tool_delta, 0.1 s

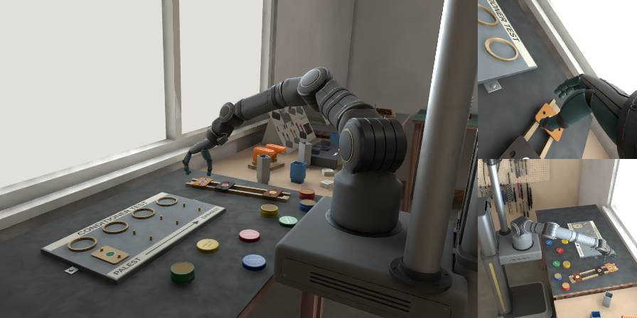R -121 390 1176, 0 100 0, -98 0 21, 56, tips 13 5 105, 18 74 106, 3 73 106. Base. Camera 453, 1 28 96, 100 -2 0

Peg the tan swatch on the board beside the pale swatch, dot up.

R466496511499500511501t500499500i500500500m500501500 B500500500
